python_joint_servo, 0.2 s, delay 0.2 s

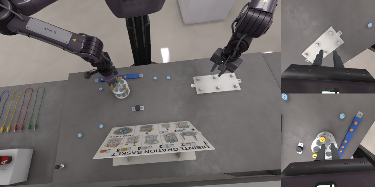R joints 99 51 -121 124 -66 -9 49, 360 -198 116, 1 0 -100, -94 -35 -1, 17. L joints 112 67 -127 111 -71 2 -99, 421 337 156, 0 0 -100, -77 -64 0, 30. Torso joints 815. Base. Camera 746 -42 790, -40 -2 -92, 14 99 -9
right.servo_j([1.720, 0.887, -2.114, 2.163, -1.156, -0.162, 0.862])
right.gripper.move(0.017)
left.servo_j([1.953, 1.173, -2.222, 1.934, -1.240, 0.028, -1.734])
left.gripper.move(0.030)
torso.move(0.815)
base.move(0.000, 0.000, 0.000)

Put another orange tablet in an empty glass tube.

right.servo_j([1.711, 0.798, -2.075, 2.319, -1.205, -0.199, 1.103])
right.gripper.move(0.022)
left.servo_j([1.947, 1.169, -2.224, 1.930, -1.234, 0.027, -1.735])
torso.move(0.817)
